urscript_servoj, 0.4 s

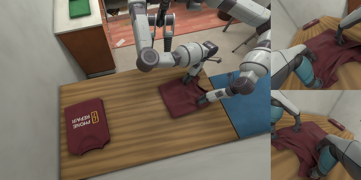R joints 106 -4 -104 107 -120 116 -17, 495 206 828, 7 5 -100, 64 -76 1, 78, tips 21 10 153, 30 108 154, 6 108 155. L joints 91 65 -78 100 107 -54 -43, 662 288 830, -10 -4 -99, -37 93 0, 80, tips 22 -9 153, 30 -107 154, 6 -111 155. Torso joints 431. Base. Camera 1017 -164 1801, -40 -6 -92, -3 100 -5
servoj([1.8499, -0.0771, -1.8237, 1.8683, -2.0981, 2.0159, -0.2891]) # right
rq_move(88) # right
set_thumb([0.021, 0.010, 0.153]) # right
set_index([0.030, 0.108, 0.154]) # right
set_middle([0.006, 0.108, 0.155]) # right
servoj([1.5880, 1.1336, -1.3568, 1.7429, 1.8597, -0.9490, -0.7592]) # left
rq_move(84) # left
set_thumb([0.022, -0.009, 0.153]) # left
set_index([0.030, -0.107, 0.154]) # left
set_middle([0.006, -0.111, 0.155]) # left
set_torso([0.431])
set_base([0.000, 0.000, 0.0000])

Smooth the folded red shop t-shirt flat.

servoj([1.8454, -0.0854, -1.8246, 1.8614, -2.0978, 2.0140, -0.2857]) # right
rq_move(62) # right
set_thumb([0.021, 0.003, 0.153]) # right
set_index([0.029, 0.117, 0.154]) # right
set_middle([0.006, 0.115, 0.154]) # right
servoj([1.5811, 1.1418, -1.3530, 1.7424, 1.8669, -0.9463, -0.7730]) # left
rq_move(62) # left
set_thumb([0.022, -0.002, 0.153]) # left
set_index([0.030, -0.114, 0.154]) # left
set_middle([0.006, -0.117, 0.155]) # left
set_base([0.000, 0.000, -0.0001])
